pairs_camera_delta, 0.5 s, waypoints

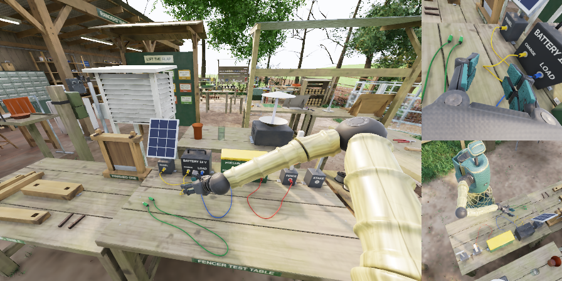R -110 236 740, -64 26 72, 64 -34 69, 61. Head -10 26. Camera 655, 0 -90 -44

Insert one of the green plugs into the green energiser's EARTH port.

position x=-195 y=+44 z=+26 rotation rx=+6.0 ry=-18.9 rz=+1.7 grip=+3 | head pan=+0.1 tilt=+0.0
